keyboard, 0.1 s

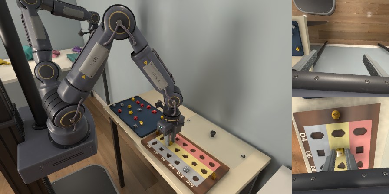R 92 550 574, 0 100 0, 80 0 61, 23. L -313 324 1129, 0 100 0, -53 0 85, 110. Base. Camera 1363, -1 49 87, 100 2 0

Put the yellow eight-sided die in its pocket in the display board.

R> r4 z7
